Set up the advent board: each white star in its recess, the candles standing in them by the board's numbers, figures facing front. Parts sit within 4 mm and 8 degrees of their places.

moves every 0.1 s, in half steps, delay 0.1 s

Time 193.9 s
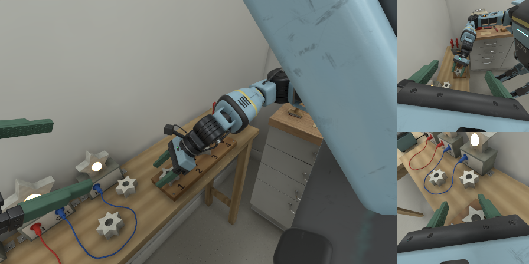C539 R465623348426564479473500596070e569576402 L456551299555540574566534433110e452587215

R429494420500486500500
R429498420500486500500
R429502420500486500500e426494432
R439510430500490500500e436498434
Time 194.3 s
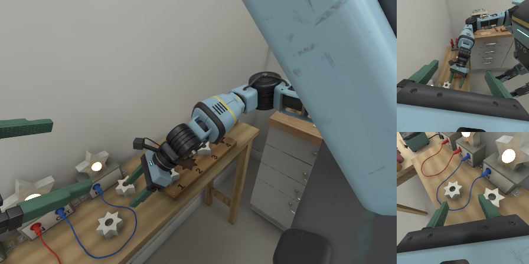C539 R450622330429564471463500593070e551575390 L456551299555540574566534433110e452587215

R455516450500494500500
R475520472
R489516492
R498510500
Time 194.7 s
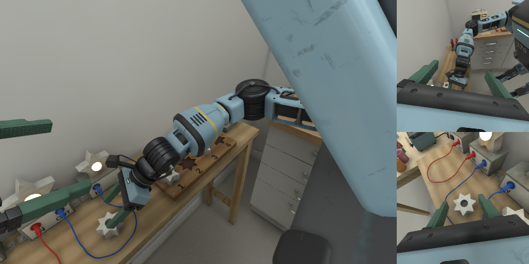C539 R439625319431565467458500591070e541576379 L455551299555540574566534433110e452587215

R502504502
R502502500
hold
hold
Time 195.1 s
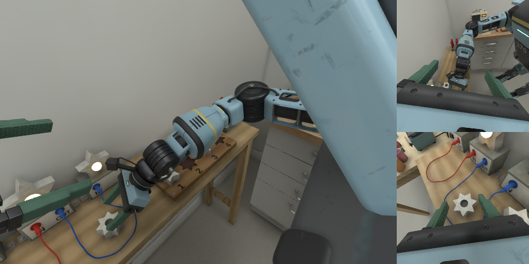C539 R439626319431565468458500591070e541577378 L455551299555540574566534433110e452587215

hold
R491514496500500502510
R483530492
R483540492
R487536495500502500500
